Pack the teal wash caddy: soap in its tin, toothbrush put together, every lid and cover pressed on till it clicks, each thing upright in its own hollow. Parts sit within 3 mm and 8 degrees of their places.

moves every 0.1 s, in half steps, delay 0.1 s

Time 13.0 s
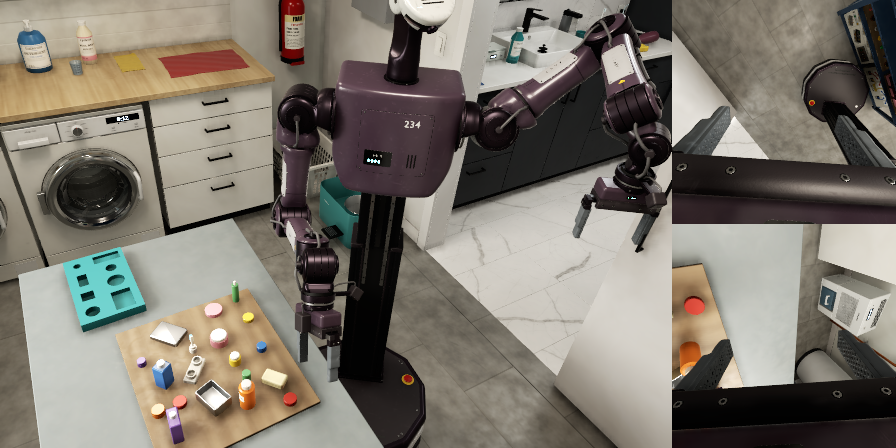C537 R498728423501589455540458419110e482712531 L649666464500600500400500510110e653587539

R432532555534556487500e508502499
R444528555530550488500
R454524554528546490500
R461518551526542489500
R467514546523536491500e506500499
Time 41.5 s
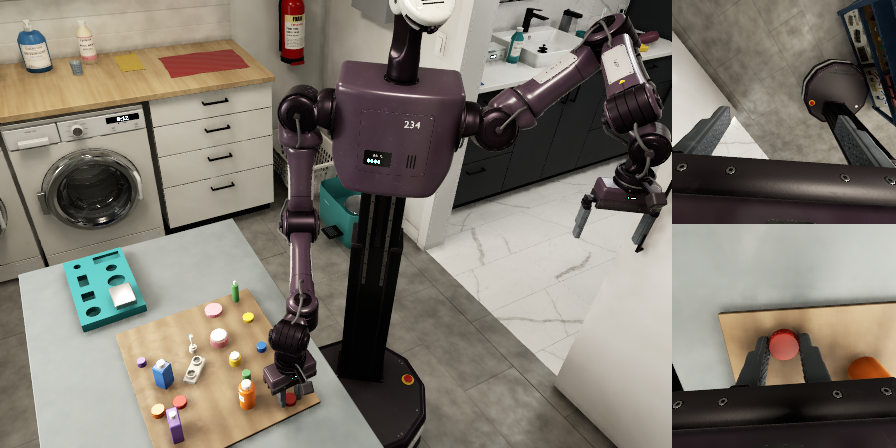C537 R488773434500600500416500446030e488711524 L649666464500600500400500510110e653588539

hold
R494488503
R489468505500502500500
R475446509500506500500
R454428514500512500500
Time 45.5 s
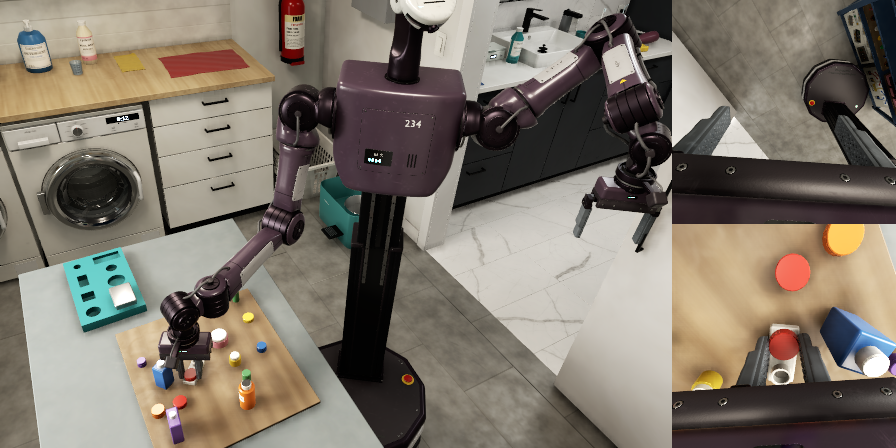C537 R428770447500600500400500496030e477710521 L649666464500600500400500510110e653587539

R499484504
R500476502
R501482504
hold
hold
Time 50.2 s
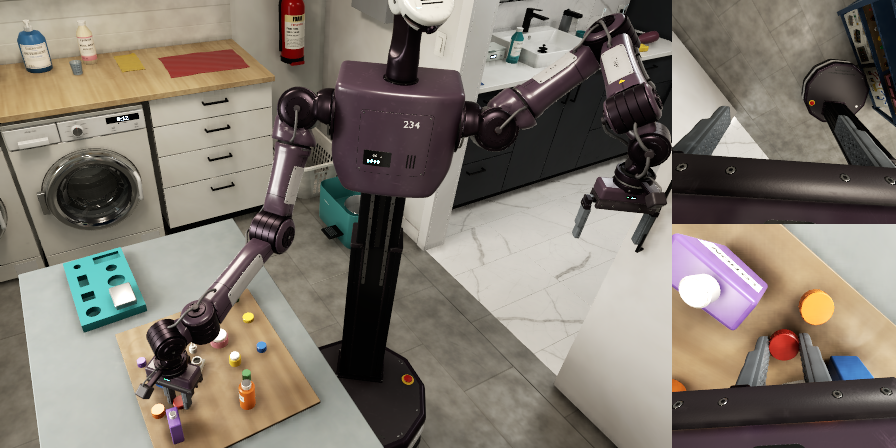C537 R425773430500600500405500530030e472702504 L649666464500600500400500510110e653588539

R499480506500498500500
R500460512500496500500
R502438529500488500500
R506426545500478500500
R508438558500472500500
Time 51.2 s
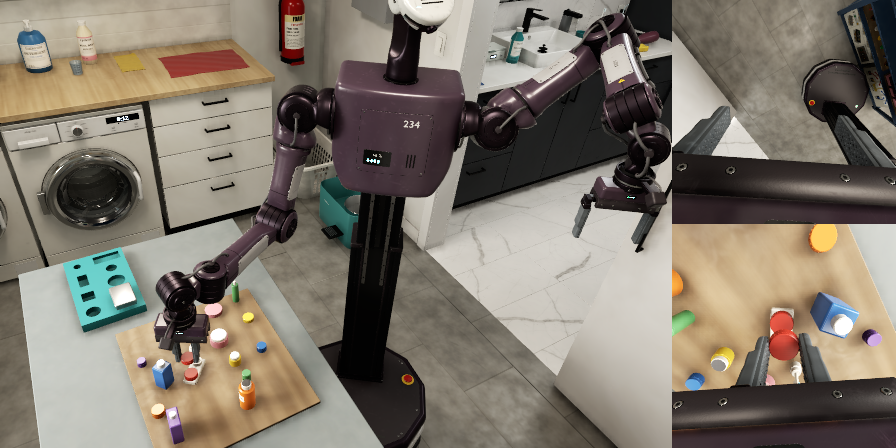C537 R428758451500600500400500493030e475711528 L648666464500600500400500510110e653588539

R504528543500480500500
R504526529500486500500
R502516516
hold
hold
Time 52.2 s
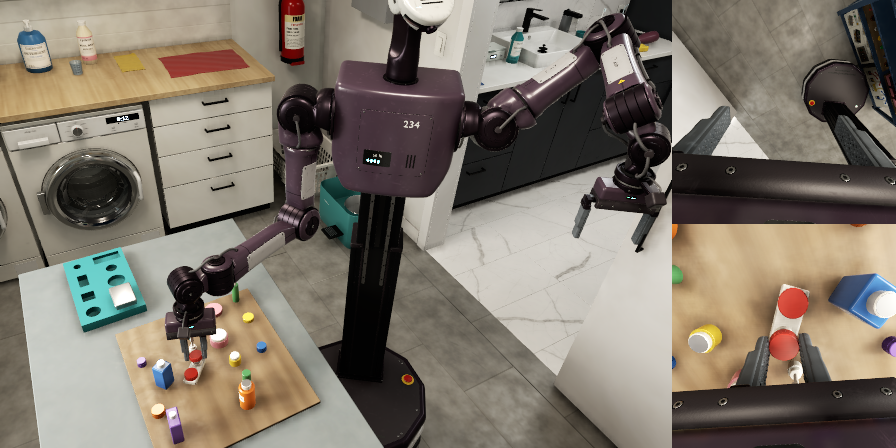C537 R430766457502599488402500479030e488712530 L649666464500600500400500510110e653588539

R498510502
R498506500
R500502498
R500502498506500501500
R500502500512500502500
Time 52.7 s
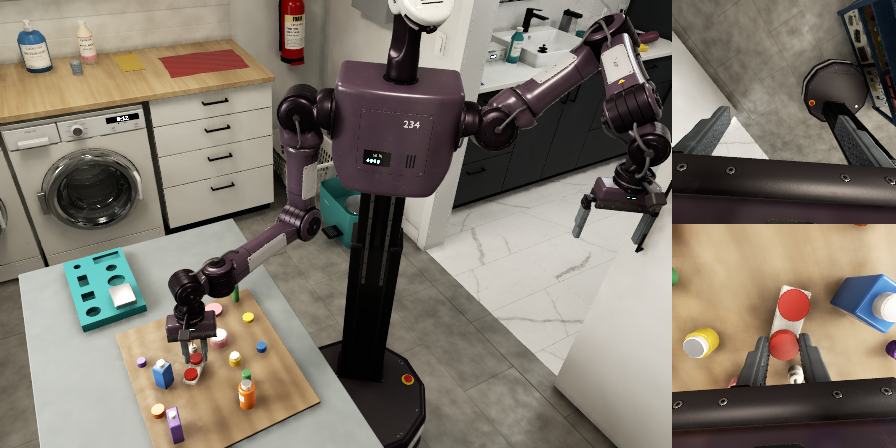C537 R430768456502599489402500479030e486712530 L648666464500600500400500510110e653588539

R500504502516500502500
R500506502514500502500
R498512502508500501500
R500520502
R500518502
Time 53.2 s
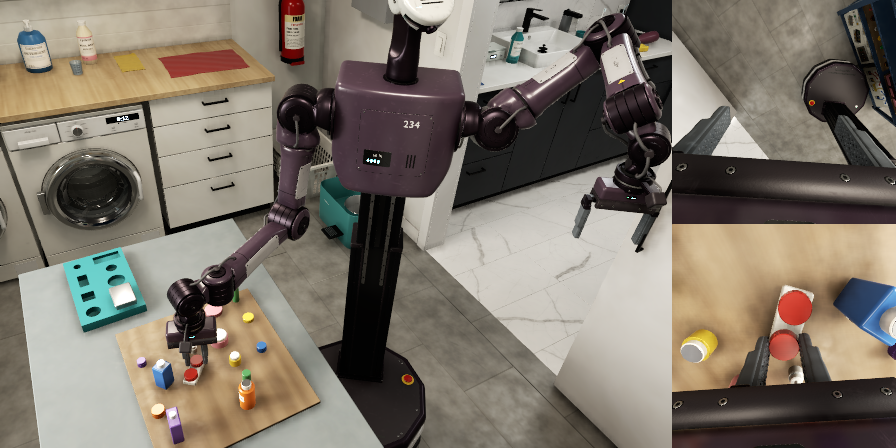C537 R430770456500600500402500479030e480712530 L648666464500600500400500510110e653587539

R500520502
R500510502
R500496502
R500484502
R499476504
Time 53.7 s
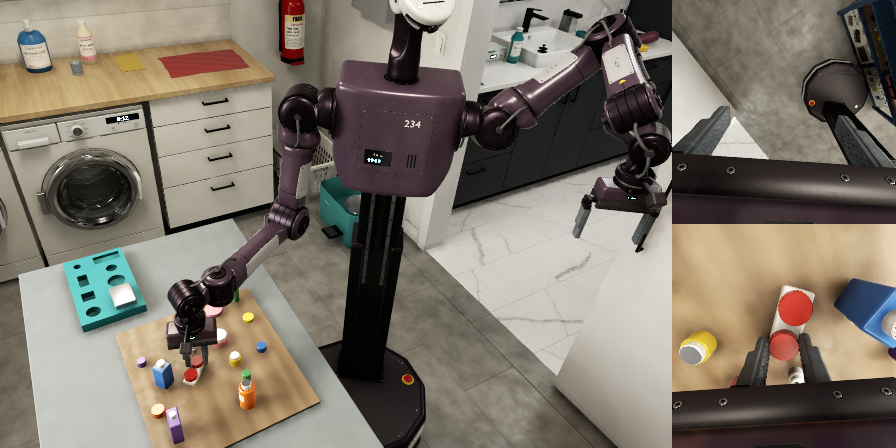C537 R430769456500600500402500479030e479712530 L648666464500600500400500510110e653588539

R499482506
hold
R500498502
hold
hold
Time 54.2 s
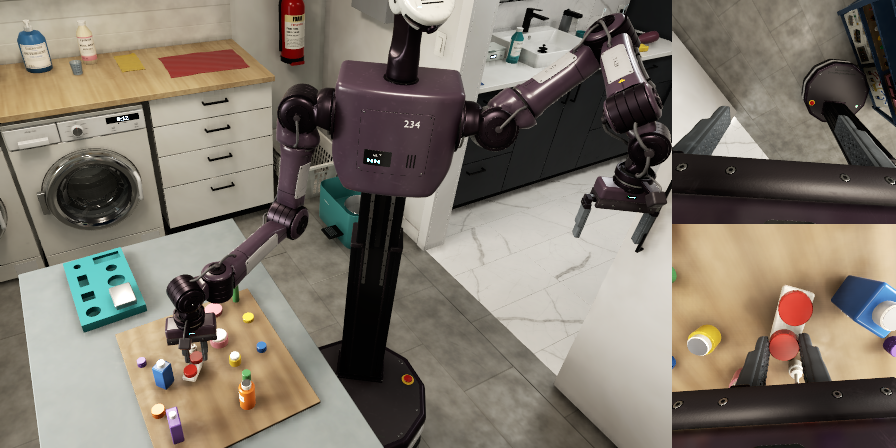C537 R430766457500600500402500479030e479712531 L649666464500600500400500510110e653588539

hold
hold
hold
R497476506
R493452509500502500500
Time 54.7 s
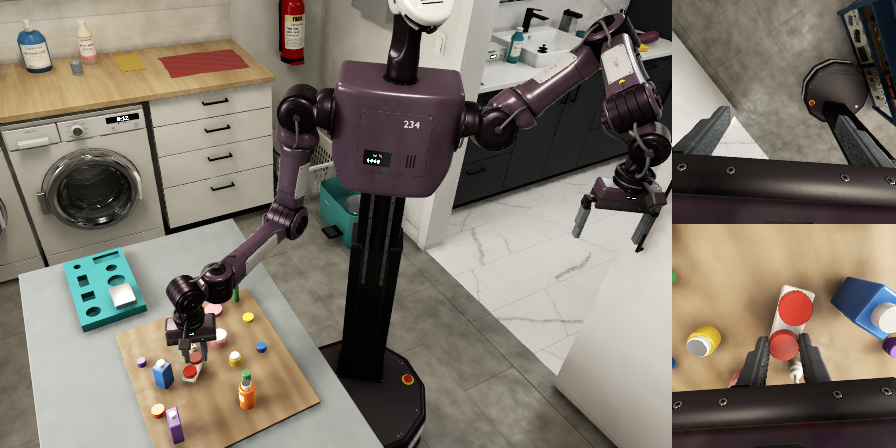C537 R429764456500600500402500479030e479712531 L649666464500600500400500510110e653588539

R483430522500506500500e482500514
R471420536500510500500e479500517
R452446556500514500500e485500518
R437484574502518500500
R430502581500520500500
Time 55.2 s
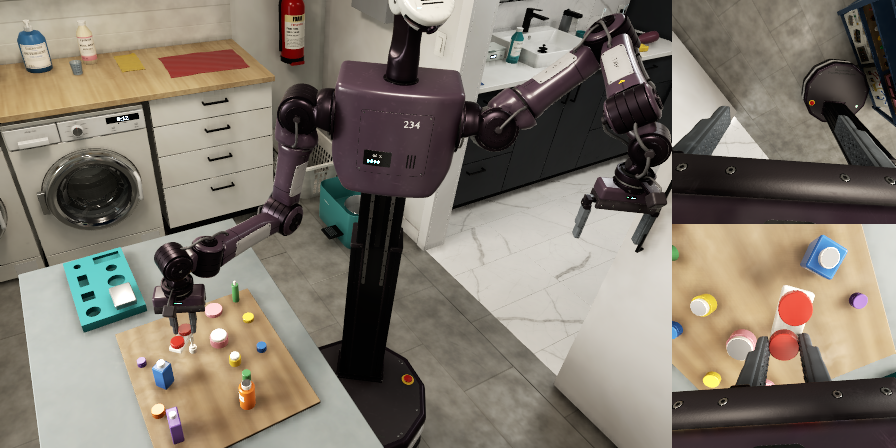C537 R419750468500600500401500490030e475712537 L649666464500600500400500510110e653588539

R428508583500522500500
R430510583500522500500
R430508583502520500500
R432508583502520500500
R430508581500522500500
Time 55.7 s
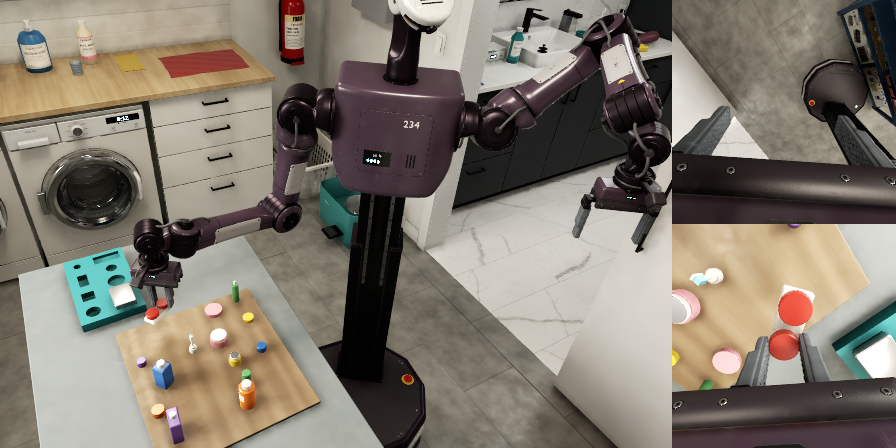C537 R402752489500600500400500508030e474712539 L648666464500600500400500510110e653588539

R430508581500522500500
R430508581500522502500
R432508583502522502500
R432508583502520500500
R430506581500520500500
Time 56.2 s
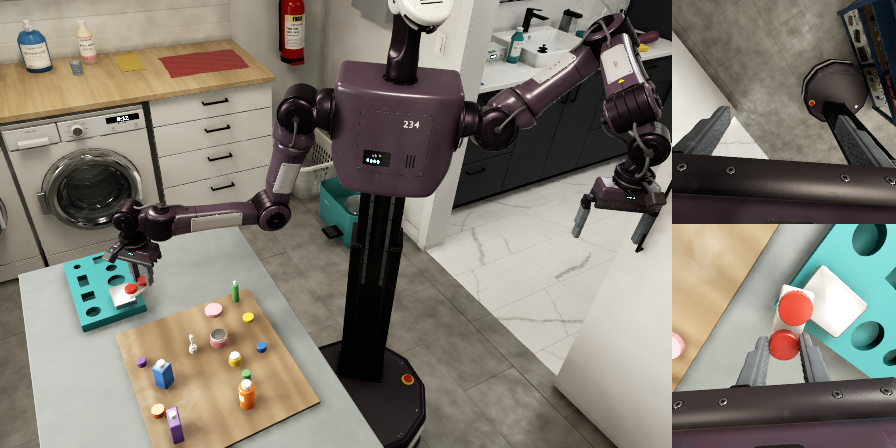C537 R380755514500600500405500531030e465710538 L648666464500600500400500510110e653588539

R432506581500522502500
R432508583500522502500
R432508581500522500500
R432508581502520500500
R432508581502520502500
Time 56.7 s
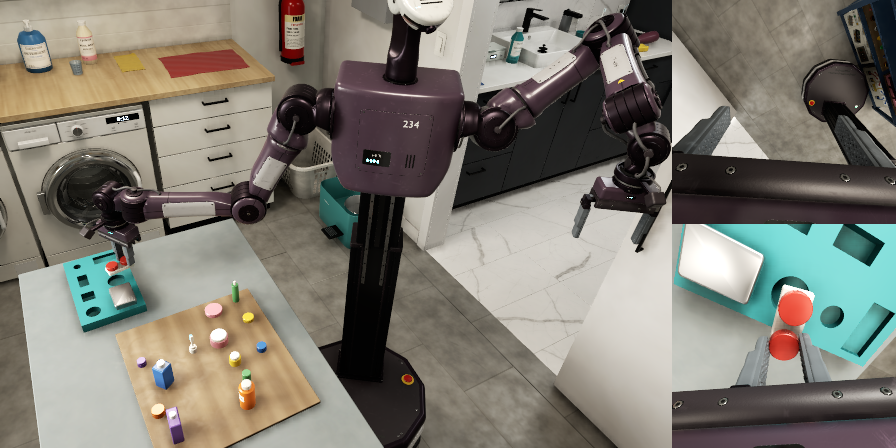C537 R361758536501600500413501550030e449703538 L648666464500600500400500510110e653588539

R437508574502520502500
R447506565502516502500
R461510551500512502500
R475514535500508502500
R488510516
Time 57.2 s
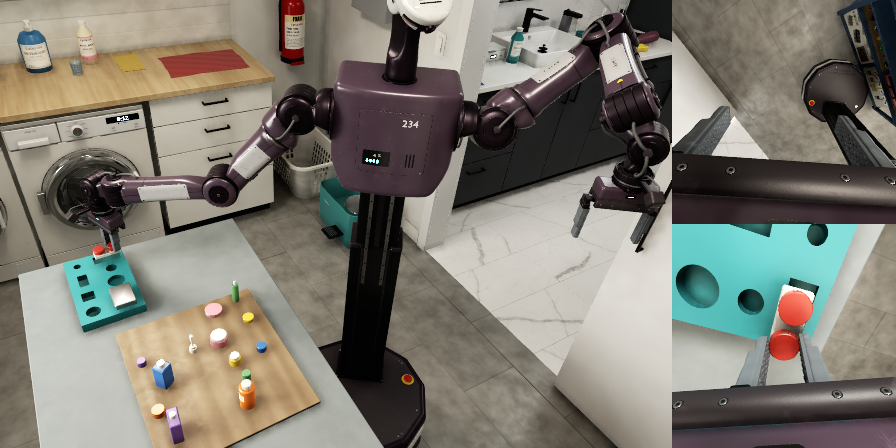C537 R348761552500600499421501561030e435693540 L648665464500600500400500510110e653588539

R497500506502502500500
hold
hold
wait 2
R504500503
R506498503
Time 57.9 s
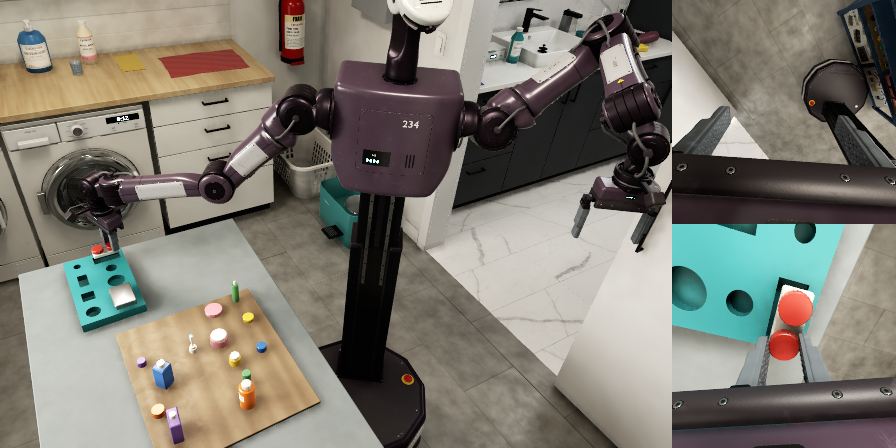C537 R347762552500600500422500562030e434692541 L648665464500600500400500510110e653588539

hold
R504498501
hold
hold
hold
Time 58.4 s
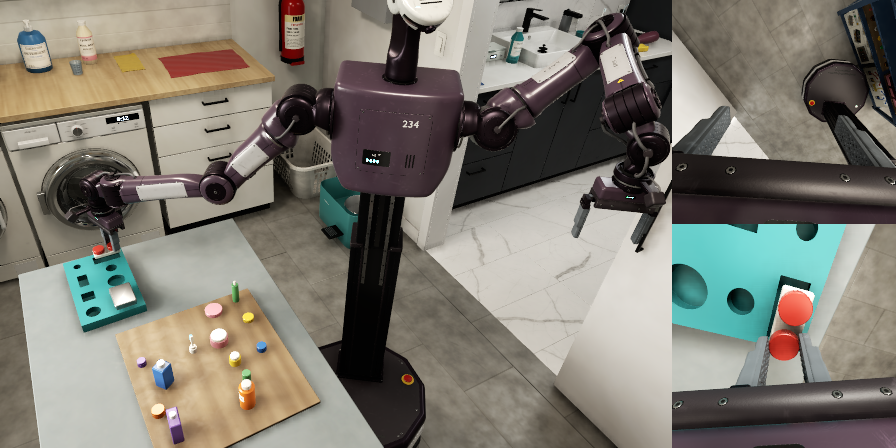C537 R348762552500600500422500562030e435692541 L648665464500600500400500510110e653588539

R500500498514500502500
R499504494528498504500
R499506496522498503500
R500506500
R502508502
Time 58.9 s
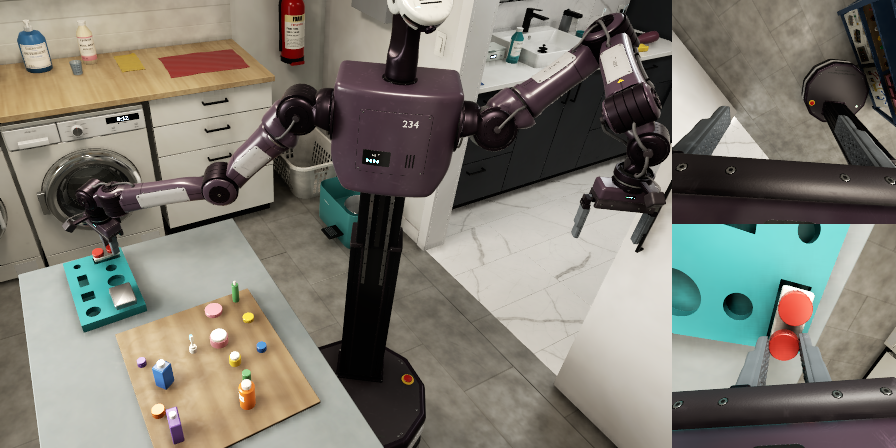C537 R347763551499599514421490561030e435693541 L648666464500600500400500510110e653588539

R502508500
R500504498
R499500496498500500500
R500500498494500499500
R502502500488500498500
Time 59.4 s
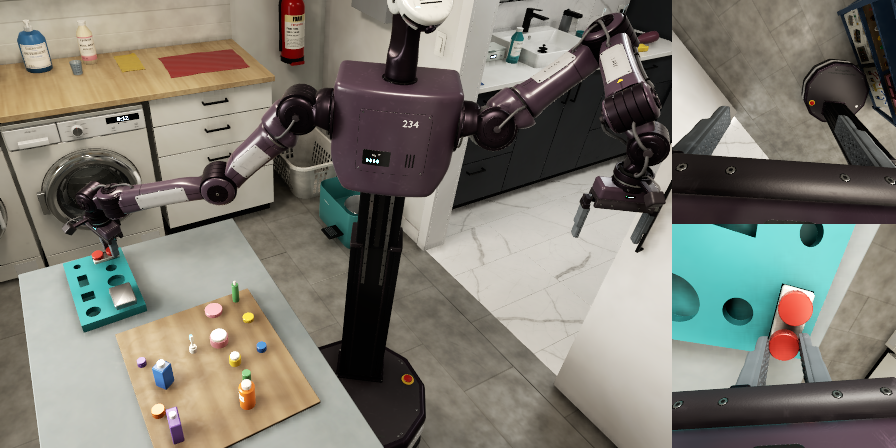C537 R347765550499599512421492561030e434692540 L648665464500600500400500510110e653588539

R502502502486500498500
R502502502486500498500
R502504502488500500500
R502506502492500501500
R502508502496500499500
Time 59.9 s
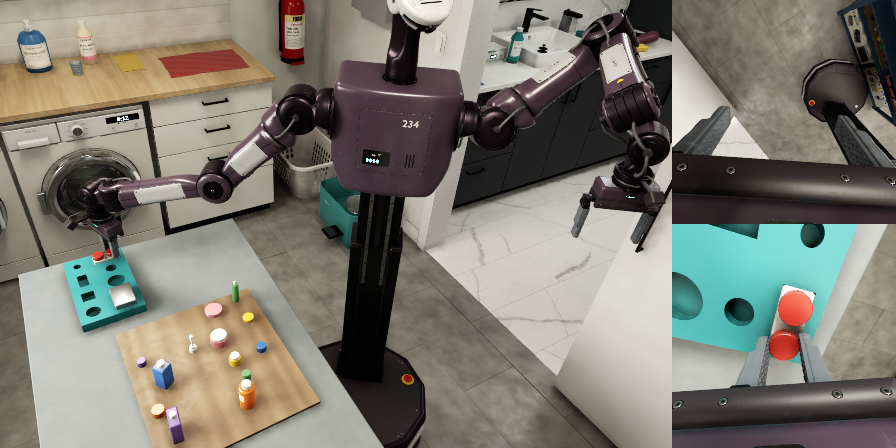C537 R347767550500600501421499562030e433691540 L648665464500600500400500510110e653588539

R502508502
hold
R502500502
hold
hold
R502500502500500500510
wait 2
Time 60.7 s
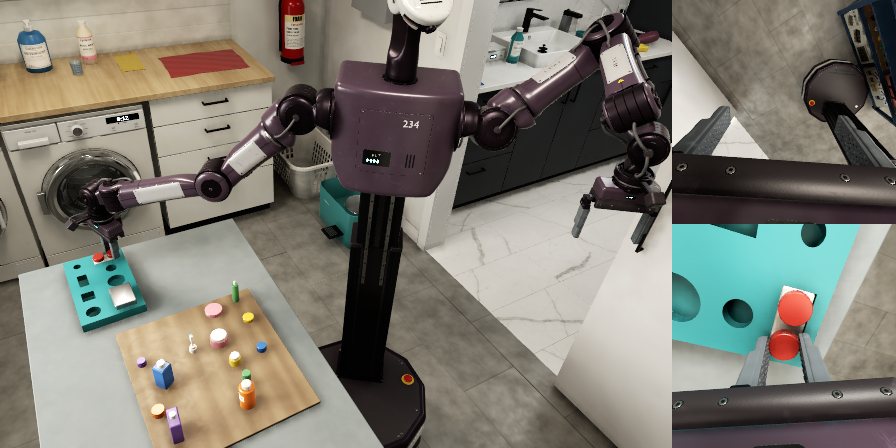C537 R347768550500600500421500562030e432690540 L648666464500600500400500510110e653588539

R502500502
R502486502
R504466499
R515456478500498500500e531528498
R532458446500494500500
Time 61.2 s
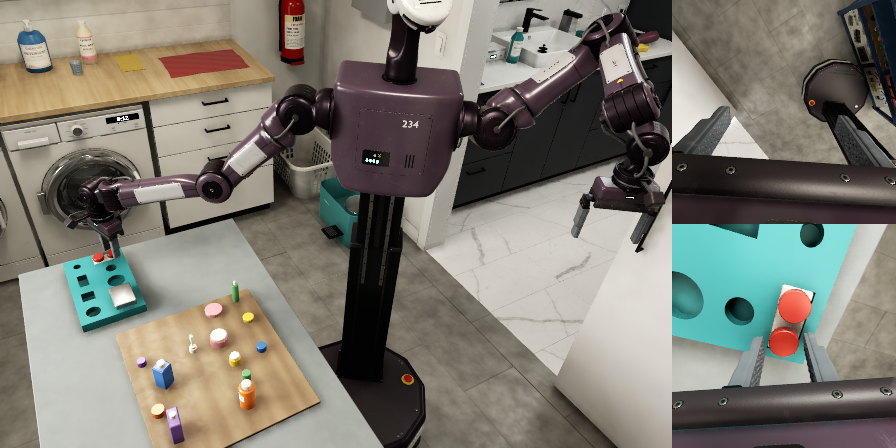C537 R347763550500600500421500562040e436693540 L648665464500600500400500510110e653588539

R545468423500490500503
R549478410498488500500
R551486408498488500500
R551490408500490500500
R551490410500490500500
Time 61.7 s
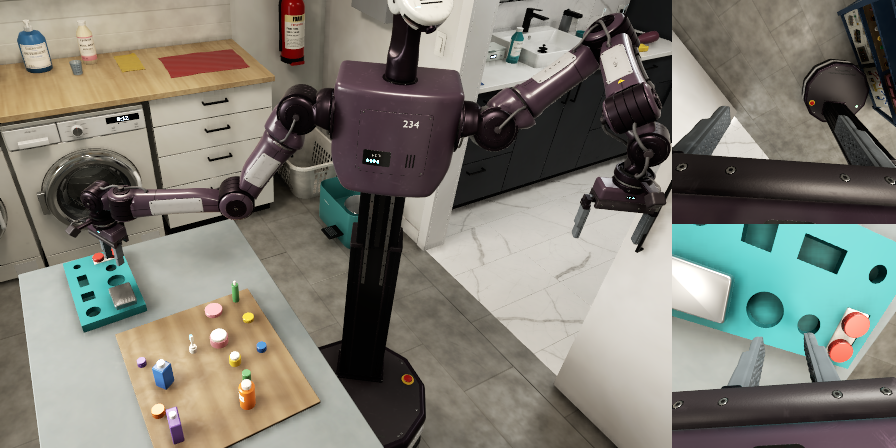C537 R359757527499600500416499554043e449703535 L648666464500600500400500510110e653588539

R549490410498488500500
R549488410498488498500
R549488410498490498500
R551490410500490500500
R551490410500488500500
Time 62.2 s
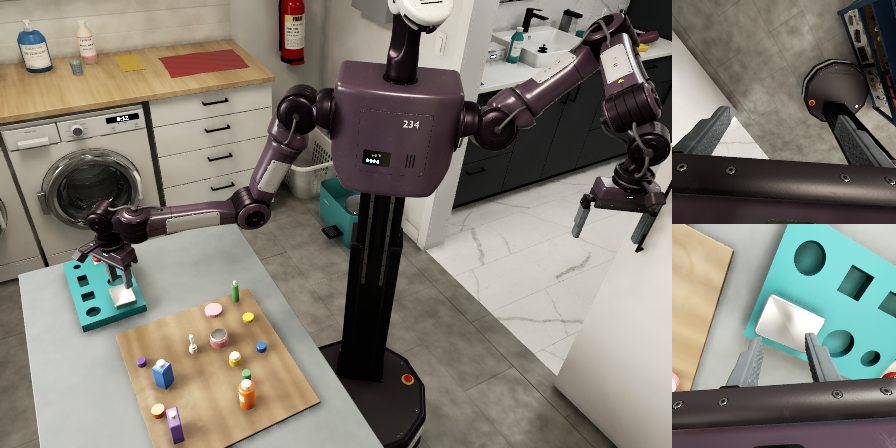C537 R372754504500600500411500545043e455706532 L648666464500600500400500510110e653588539

R551490410498488500500
R549488412498490500500
R549488412500490498500
R549488410500488498500
R547488410498488500500
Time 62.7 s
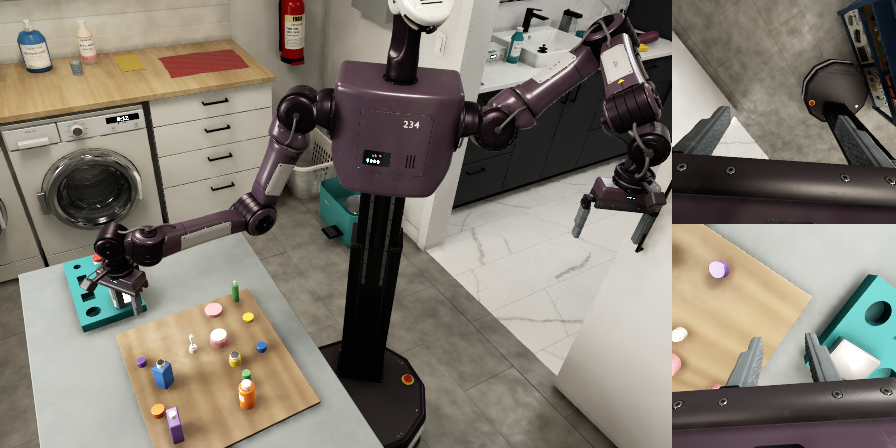C537 R387751476500600501406500534043e458706525 L648666464500600500400500510110e653588539

R549488410498490500500
R551490412498490500500
R549490412498488500500
R549492412500488500500
R549496410500490500500
